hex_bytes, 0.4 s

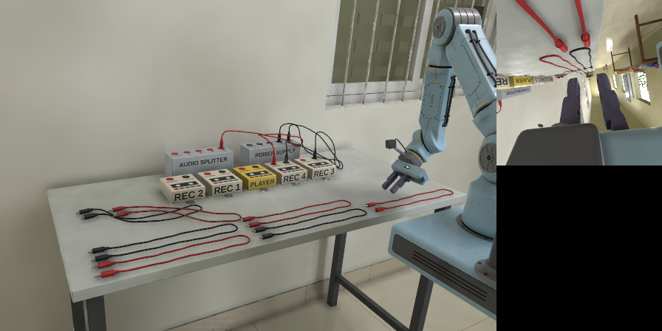R 432 450 1141, -67 64 -38, 48 -1 -88, 20. Base. Camera 519, 2 33 94, 100 -5 0

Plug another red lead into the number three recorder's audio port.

91C837A25800800800B75800800800
